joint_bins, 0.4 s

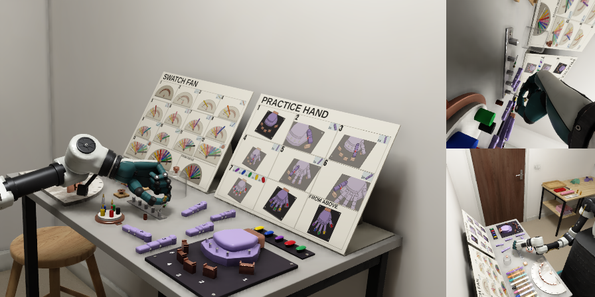R joints 11 3 90 -46 -48 -18, 536 -381 38, 18 -86 -49, 98 21 0, 0, tips 17 39 106, 19 54 108, 7 44 67, -10 41 60, -22 40 54. Torso joints 320. Base. Camera -200 -1371 509, 65 71 -26, 75 -66 5

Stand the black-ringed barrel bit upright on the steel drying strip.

128 129 126 127 129 130 0 128 128 128 128 128 128 128 128 128 128 128 128 128 128 128 128 128 128 128
